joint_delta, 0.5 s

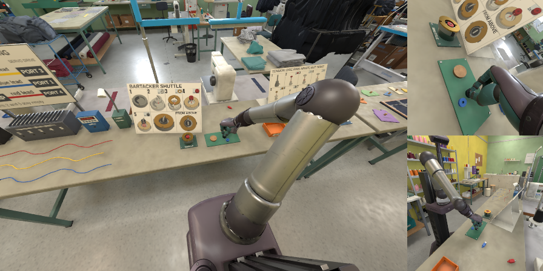R joints 51 35 31 108 36 28 -95, 509 -98 35, 0 0 -100, 79 61 0, 0, tips 15 39 124, 17 53 126, 6 44 67, -9 40 59, -21 40 54. Torso joints 655. Camera 16 137 675, 62 -13 -78, -21 -98 0

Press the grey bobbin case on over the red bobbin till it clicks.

R490456508497487544514500t503515495i502484494m500500496r499502497l500501498
